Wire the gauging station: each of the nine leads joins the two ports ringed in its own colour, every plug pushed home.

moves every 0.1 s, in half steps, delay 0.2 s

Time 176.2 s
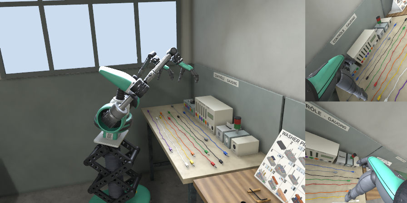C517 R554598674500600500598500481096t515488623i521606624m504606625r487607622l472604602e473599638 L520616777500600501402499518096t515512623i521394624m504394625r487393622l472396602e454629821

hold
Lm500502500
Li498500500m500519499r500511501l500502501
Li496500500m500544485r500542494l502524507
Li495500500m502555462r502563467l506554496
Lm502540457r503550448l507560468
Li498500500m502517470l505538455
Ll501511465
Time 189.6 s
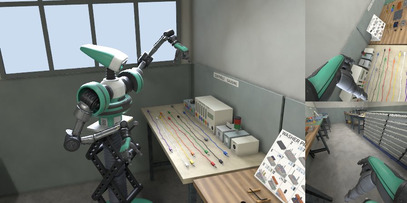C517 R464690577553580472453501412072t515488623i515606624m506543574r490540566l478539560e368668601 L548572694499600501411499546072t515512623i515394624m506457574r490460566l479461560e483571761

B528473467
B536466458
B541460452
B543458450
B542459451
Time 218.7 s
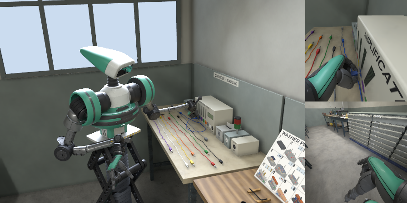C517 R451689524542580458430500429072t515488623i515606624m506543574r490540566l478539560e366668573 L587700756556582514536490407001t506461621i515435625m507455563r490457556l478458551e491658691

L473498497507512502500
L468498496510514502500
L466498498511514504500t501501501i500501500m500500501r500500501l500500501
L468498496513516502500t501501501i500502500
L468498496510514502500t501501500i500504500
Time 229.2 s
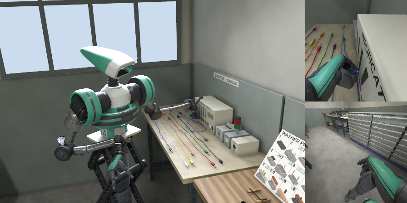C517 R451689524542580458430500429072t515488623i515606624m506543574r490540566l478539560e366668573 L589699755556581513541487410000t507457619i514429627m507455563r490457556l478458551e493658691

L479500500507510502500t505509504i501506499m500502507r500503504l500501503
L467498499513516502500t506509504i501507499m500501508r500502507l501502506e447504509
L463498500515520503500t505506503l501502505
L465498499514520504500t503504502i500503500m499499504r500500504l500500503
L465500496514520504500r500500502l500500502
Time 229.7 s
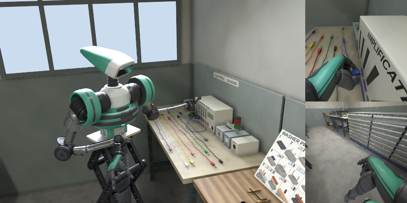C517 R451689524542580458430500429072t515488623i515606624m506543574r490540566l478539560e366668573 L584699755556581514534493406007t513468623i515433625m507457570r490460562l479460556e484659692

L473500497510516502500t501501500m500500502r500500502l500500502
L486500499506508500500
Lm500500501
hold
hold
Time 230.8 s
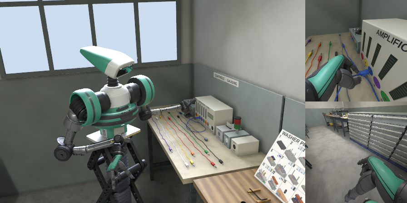C517 R451689524543580458430500429072t515488623i515606624m506543574r490540566l478539560e366668573 L577699755557581514521501402002t515466624i516441626m506457574r490460566l478461559e476659692

Lt500496500i500501499
Lt500499500i501505499
Lt501488496i503517494m500500499r500500499l501500499
Lt503475488i506530486m500500497r500500497l501500497
Lt505466483i508537479
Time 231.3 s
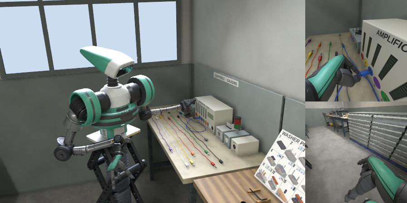C517 R451689524543580458430500429072t515488623i515606624m506543574r490540566l478539560e366668573 L577699755557581514522501402000t515463625i516444626m506457574r490460566l478461559e476659692

Lt504467483m500500497r500500497l501500497
L506500500m500500497r500500497l500500498
L514502501t504467483m500500497l500500498
L520500501m500500497r500500497l500500498
L527500503i508536479m500500497l500499498
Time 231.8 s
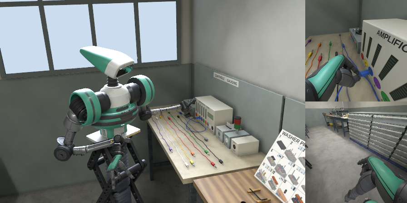C517 R451689524543580458430500429072t515488623i515606624m506543574r490540566l478539560e366668573 L577699755556581514522501402000t515462624i516447626m506456569r490460561l479460555e476659692

L531502505m500500497r500499497l500499498
L532506504t507470485i507531482m500500497l500499498
L539510506t505475487m500499498
L545510506t505474487i507532482m500499498r500499499l500499499
L546512505t506473486i507533481
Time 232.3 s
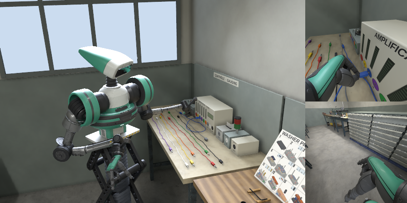C517 R450690523543580458430500429072t515488623i515606624m506543574r490540566l478539560e366668573 L579697756556582514523502403000t513456622i517449625m506456565r490459558l478459552e479659693

Lt507472485i507534480r500499499
L521520500t511472486r500499499
L506520498
L497520497r499499499
L493518495i507535479
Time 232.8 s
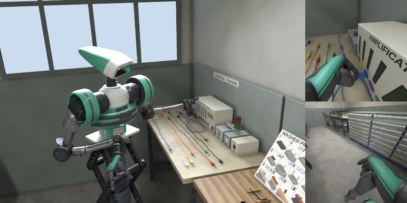C517 R450690524543580458430500429072t515488623i515606624m506543574r490540566l478539560e366668573 L581696756556582514522502403000t507455621i517449626m506455563r490458556l478458551e481658693

L493518495
hold
hold
L496516495t509476488i506532482r500500501
Lt507491496i502515492m500501505r501502503l501501503
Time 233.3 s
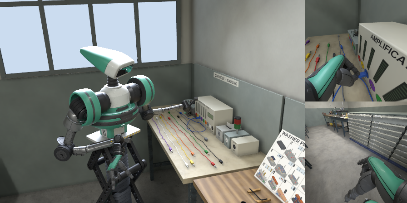C517 R451690524543580458430500429072t515488623i515606624m506543574r490540566l478539560e366668573 L581697756557581515522502402000t509455622i517449626m506455563r489457556l478458551e479659692

Lt506509502i499495499m500499507r500501505l501503505
Lt506515503i498487500m500501510r500501505l500501504
Lt505517503i497486500l500501502
Lt503514502i497486501m500500502r500500502l500500502
Lt500504500i498494500m500500501r500500502
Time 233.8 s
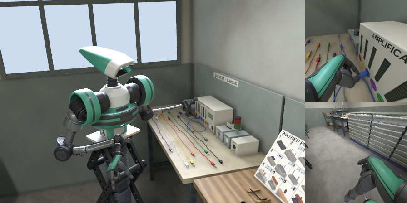C517 R451690524543580458430500429072t515488623i515606624m506543574r490540566l478539560e366668573 L579698755557581514522502402005t515468624i516439625m506457573r490459562l478460556e478659692

Lt500499500i500500501r500500502l501500502
L496498498t499498500i500502500r500500502
L492498499i500503500r500500502l501500502
L492500499e490496504
Li500501500r500501501l500500501
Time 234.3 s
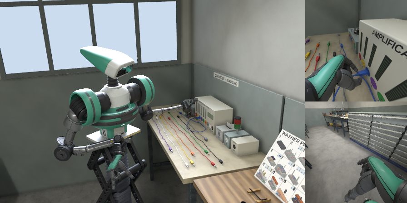C517 R451689524543580458430500429072t515488623i515606624m506543574r490540566l478539560e366668573 L579699755557581514522501402011t515471625i515435626m506457574r490459565l479461559e478659692

Lr500501501
L500500500
hold
Lt500494500i501506500
hold
Lt500494500i501506500
Lt500494500i501506500
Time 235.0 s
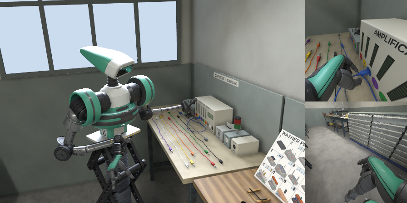C517 R451689524543580458430500429072t515488623i515606624m506543574r490540566l478539560e366668573 L579699755557581514521501402006t515469625i516438626m506457574r490460566l479461560e477659692

Lt500495500i500506500
Lt500494500i500502500
Lt500493497i501508497
Lt502477491i504525490m500500498r500500498l500500498
L500500500t505464481i508537480m500500497r500500497l501500497
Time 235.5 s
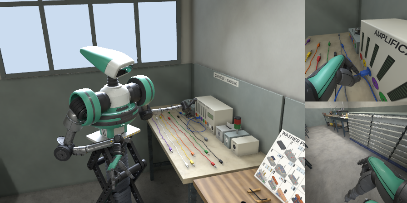C517 R451689524543580458430500429072t515488623i515606624m506543574r490540566l478539560e366668573 L579699755557581514521501402000t515462625i516444626m506457574r490460566l479461560e477659693

Lt505461478i508540476m500500497r500500497
L506500500m500500497r500500497l501499497
L510502502497496500500m500500497r500500497
L515502503493492498500m500500497r500500497l500500498
L522504504492490497500m500500497r500500497l500500498
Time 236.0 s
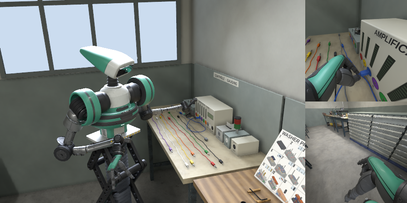C517 R451689524543580458430500429072t515488623i515606624m506543574r490540566l478539560e366668573 L579699755556582514523501403000t515461624i516446626m506456570r490460562l479460555e478659692

L524506506493492498500
L522506504m500500497r500499497l500499498
hold
Lt509462479m500500497l500499498
hold
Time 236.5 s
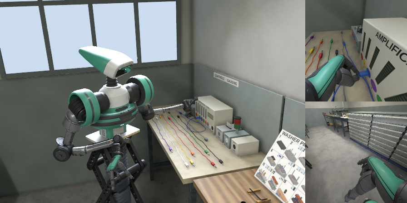C517 R450690524543580458430500429072t515488623i515606624m506543574r490540566l478539560e366668573 L580699755556582514529496404000t511460624i516446626m506456565r490459557l478459552e482659692

L521508503499498498500m500499498r500499499l500499499
L527510503495494497500
L530510504495494497500
Lr499498499
hold
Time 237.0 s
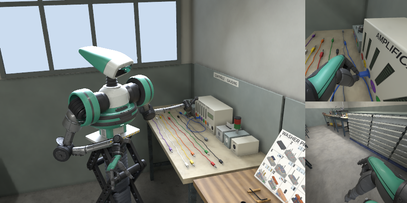C517 R450690524543580458430500429072t515488623i515606624m506543574r490540566l478539560e366668573 L580698756556582514533494406000t509460624i516446626m506455563r490458556l478458551e484659692

hold
L530512504496498498500
L531512502495494497500
L531512502495496497500
L531510505
hold
